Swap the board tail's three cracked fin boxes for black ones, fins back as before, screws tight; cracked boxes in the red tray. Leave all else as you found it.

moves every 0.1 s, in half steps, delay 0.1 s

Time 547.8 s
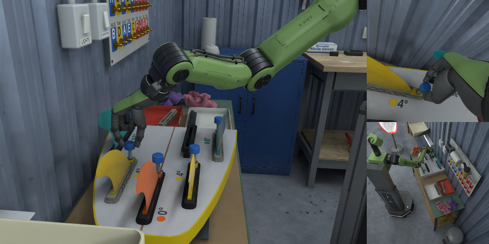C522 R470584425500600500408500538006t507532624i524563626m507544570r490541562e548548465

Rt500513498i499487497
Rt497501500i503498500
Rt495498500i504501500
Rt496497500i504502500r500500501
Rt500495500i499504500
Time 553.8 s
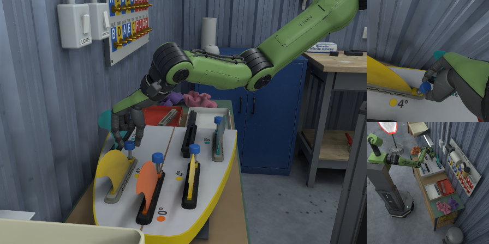C522 R470584425500600500408500538004t504534624i526562626m507544570r490541563e548548465

Rt495499499i503501499
Rt495497500i503502500
Rt499495500i500504500
Rt506493500i494506500
Rt513493500i488507500
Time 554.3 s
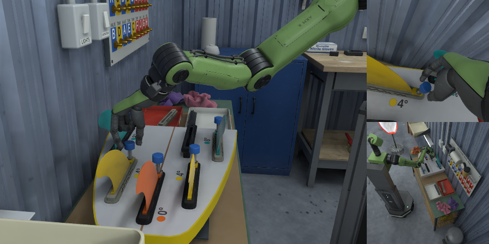C522 R470584425500600500408500538006t498532624i531563626m507544570r490541563e548548465

Rt515494500i487505500
Rt510499500i491500500
Rt505506499i496494499
Rt502512498i500488498
Rt501512498i501488498
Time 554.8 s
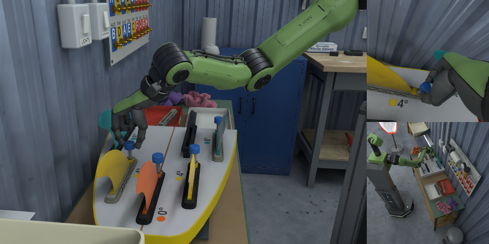C522 R470584425500600500408500538013t515528624i515567625m507544570r490541563e548548465

Rt498510498
Rt497510498i503489497
Rt496510498i504489497
Rt496511497i505488496
Rt496512498i504488497
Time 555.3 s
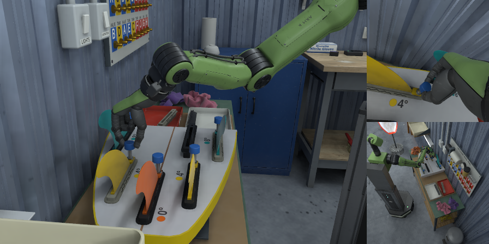C522 R470584425500600500408500538009t512530624i518565626m507544570r490541563e548548465

Rt497513498i504487497
Rt498514498
Ri501487497
Rt501512498i499487497
Rt496500500i504499500
